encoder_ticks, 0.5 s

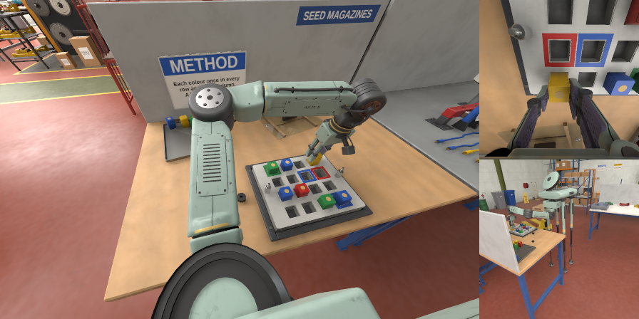R joints -1 108 86 102 -97 -93 -103, 583 -383 73, 21 1 -98, -3 100 1, 33. Torso joints 619. Base. Camera 234 -17 498, 66 -14 -74, -21 -98 0
2031,3273,3022,3208,949,985,881,33,619,0,0,2048

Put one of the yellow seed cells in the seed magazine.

2030,3260,3040,3219,965,1002,873,28,619,0,0,2048
